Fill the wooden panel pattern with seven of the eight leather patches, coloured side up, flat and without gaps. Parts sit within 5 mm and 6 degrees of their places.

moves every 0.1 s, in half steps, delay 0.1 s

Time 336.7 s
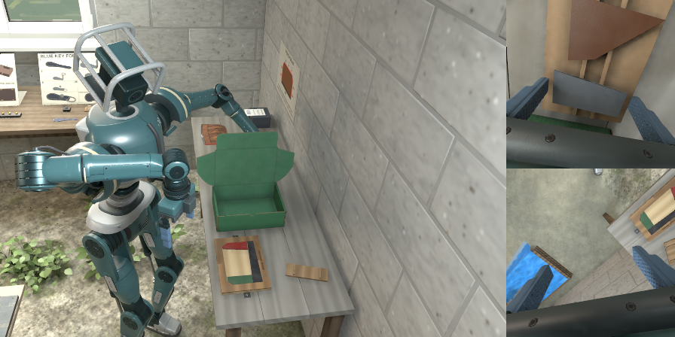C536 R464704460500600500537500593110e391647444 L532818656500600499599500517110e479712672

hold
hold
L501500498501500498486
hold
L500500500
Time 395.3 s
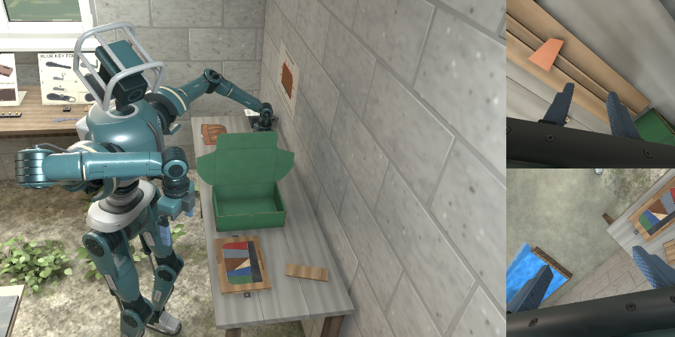C536 R463704462500600500537500593110e390647446 L533795691500600499560499420045e470701681

L493564510503500500500e531522479
L500530503
hold
hold
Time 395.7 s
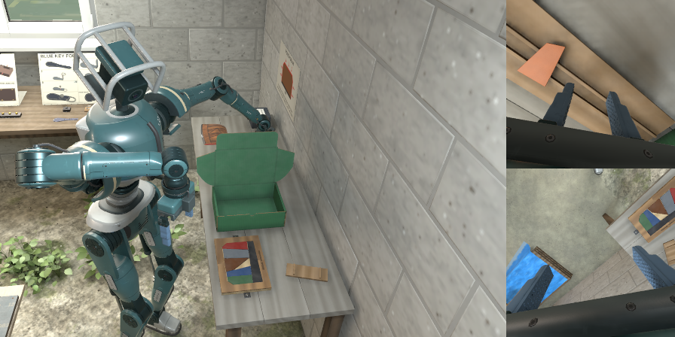C536 R463704462500600500537500593110e390647446 L531809693500600500560500420045e476706677

hold
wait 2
L501498498
hold
hold
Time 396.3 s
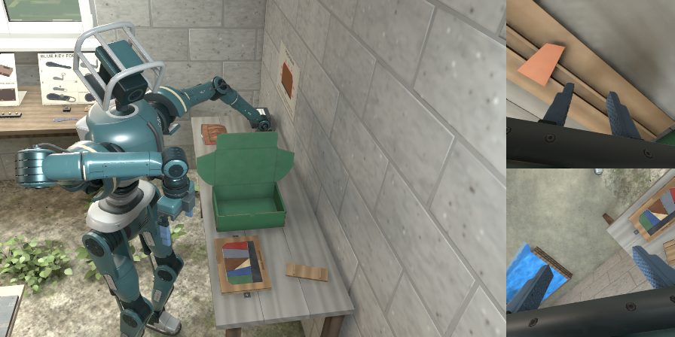C536 R463704462500600500537500593110e390647446 L531809693500600500560500420045e476706677

hold
B499502501
B497507503
B494513507
B492520510
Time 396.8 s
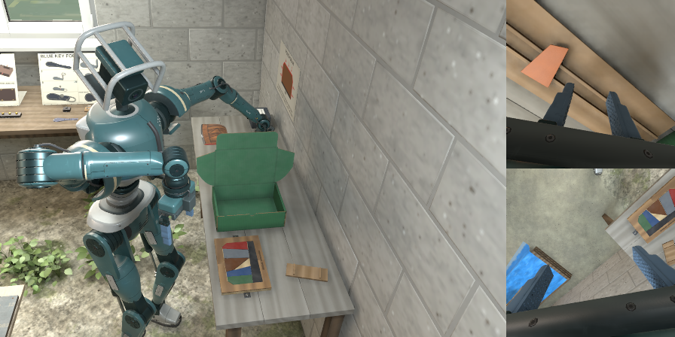C536 R464705463500600500537500593110e390647447 L531808695500600501560501420045e475706678

B489526513
B487531515
B486533517
B485535518
